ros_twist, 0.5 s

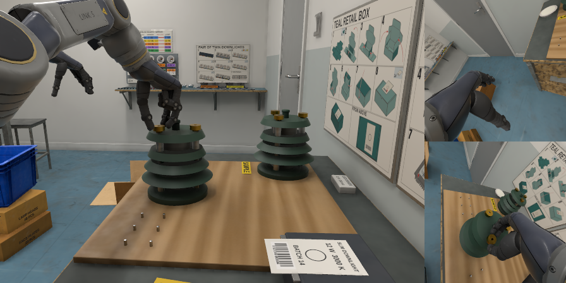R 407 -227 191, -1 -1 -100, 100 -2 -1, 25, tips 14 27 124, 24 66 125, 6 67 125, -10 41 59, -22 41 53. L 435 274 224, 0 0 -100, -100 0 0, 96, tips 15 12 123, 21 -106 124, 4 -106 125, -13 -107 122, -28 -104 102. Base. Camera 1 -786 321, 69 68 -25, 70 -72 0

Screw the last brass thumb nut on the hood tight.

right_twist: {linear: {x: 0.000, y: -0.001, z: -0.001}, angular: {x: 0.00, y: 0.00, z: 1.78}}
right_gripper: {position: 0.027}
right_thumb: {thumb_x: 0.000, thumb_y: 0.000, thumb_z: 0.000}
right_index: {index_x: 0.000, index_y: 0.003, index_z: 0.000}
right_middle: {middle_x: 0.000, middle_y: 0.003, middle_z: 0.000}
right_ring: {ring_x: 0.000, ring_y: -0.001, ring_z: 0.004}
right_little: {little_x: -0.001, little_y: -0.003, little_z: 0.004}
left_twist: {linear: {x: 0.000, y: -0.001, z: 0.000}, angular: {x: 0.00, y: 0.00, z: 0.00}}
left_gripper: {position: 0.096}
left_thumb: {thumb_x: 0.000, thumb_y: 0.000, thumb_z: 0.000}
left_index: {index_x: 0.000, index_y: 0.000, index_z: 0.000}
left_middle: {middle_x: 0.000, middle_y: 0.000, middle_z: 0.000}
left_ring: {ring_x: 0.000, ring_y: 0.000, ring_z: 0.000}
left_little: {little_x: 0.000, little_y: 0.000, little_z: 0.000}
cmd_vel: {linear: {x: 0.000, y: 0.000}, angular: {z: 0.000}}
